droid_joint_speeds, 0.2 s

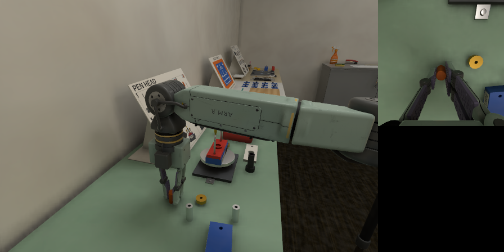R joints -45 97 90 68 83 93 82, 849 122 829, 0 0 -100, -97 25 0, 18. Torso joints 590. Camera 761 541 1186, 9 -92 -38, -100 -9 -2

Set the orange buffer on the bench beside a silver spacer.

[0.00, 0.00, 0.00, 0.00, 0.00, 0.00, 0.00, 0.71, 0.000]
